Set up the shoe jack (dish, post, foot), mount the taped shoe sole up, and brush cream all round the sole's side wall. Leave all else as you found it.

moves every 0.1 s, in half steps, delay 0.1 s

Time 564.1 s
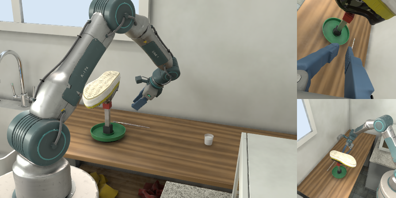C521 R486631570449576540521466591022e471526484

hold
hold
hold
hold
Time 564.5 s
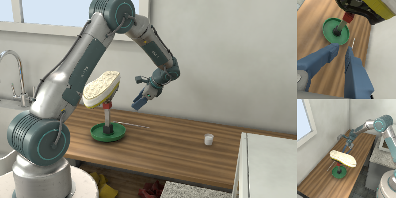C521 R486631570449576540521466591022e471526484

hold
hold
hold
hold
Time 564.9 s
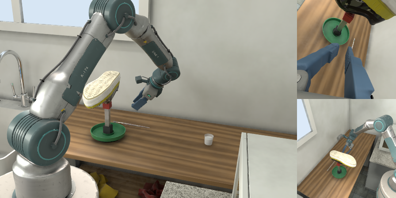C521 R486631570449576540521466591022e471526484

hold
hold
hold
hold
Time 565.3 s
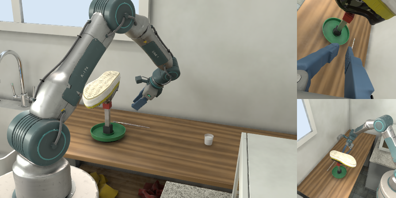C521 R486631570449576540521466591022e471526484

hold
hold
hold
hold
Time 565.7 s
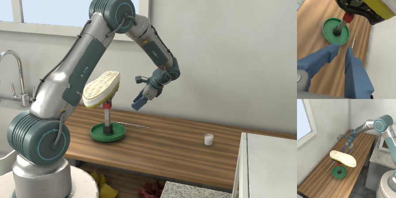C521 R486631570449576540521466591022e471526484

hold
hold
hold
hold
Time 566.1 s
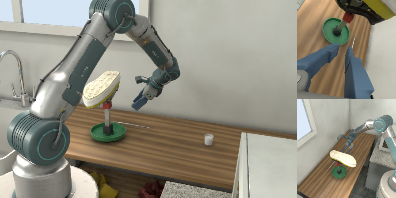C521 R486631570449576540521466591022e471526484

hold
hold
hold
hold
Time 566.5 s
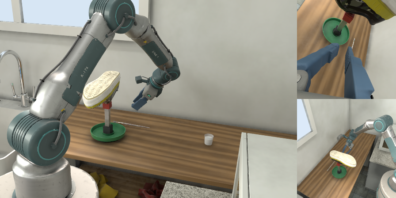C521 R486631570449576540521466591022e471526484

hold
hold
hold
hold
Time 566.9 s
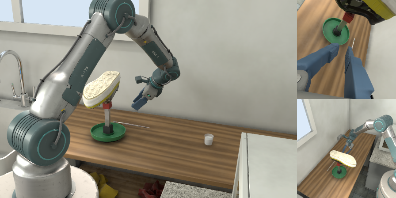C521 R486631570449576540521466591022e471526484

hold
hold
hold
hold
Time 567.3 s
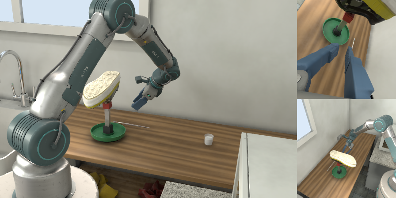C521 R486631570449576540521466591022e471526484

hold
hold
hold
hold
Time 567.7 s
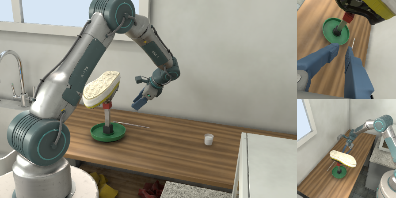C521 R486631570449576540521466591022e471526484

hold
hold
hold
hold
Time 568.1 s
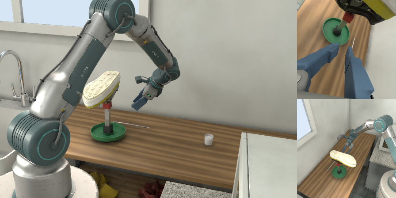C521 R486631570449576540521466591022e471526484

hold
hold
hold
hold
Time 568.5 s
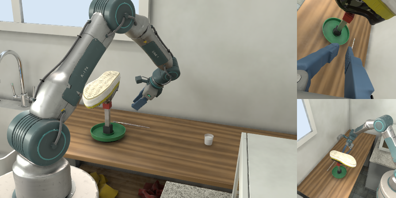C521 R486631570449576540521466591022e471526484

done
